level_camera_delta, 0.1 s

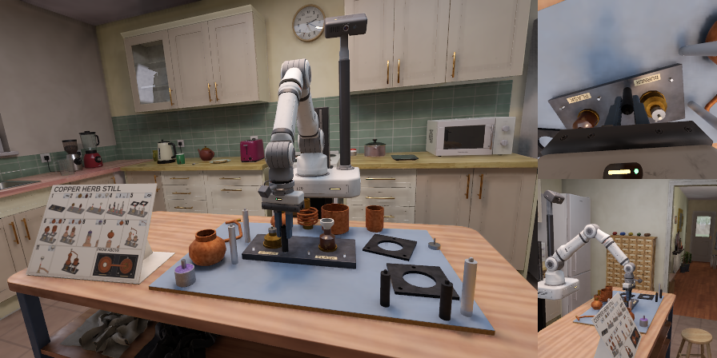R 24 311 729, 0 100 0, -89 0 46, 18. Base. Camera 402, -1 20 98, 100 7 0

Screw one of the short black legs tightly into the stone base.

R501503500500500500492
